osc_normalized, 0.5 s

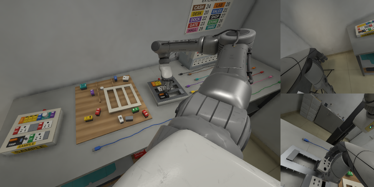R 317 -620 115, 1 0 -100, -71 71 0, 41, tips 14 21 134, 25 78 135, 6 78 135, -11 46 60. L 406 561 310, 0 0 -100, -100 0 0, 104, tips 9 10 133, 25 -112 135, 6 -113 135, -11 -113 131. Base. Head -52 46. Camera 101 -65 643, 42 -55 -72, -79 -61 0

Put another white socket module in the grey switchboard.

[-0.342, -0.334, -0.064, 0.004, 0.009, 0.218, 0.50, 0.000, 0.000, 0.000, 0.000, 0.000, 0.000, 0.000, 0.000, 0.000, 0.000, 0.000, 0.000, 0.000, 0.000, 0.000, 0.000, 0.000, 0.000, -1.00, 0.000, 0.000, 0.000, 0.000, 0.000, 0.000, 0.000, 0.000, 0.000, 0.000, 0.000, 0.000, 0.000, 0.000, 0.000, 0.000, 0.000]
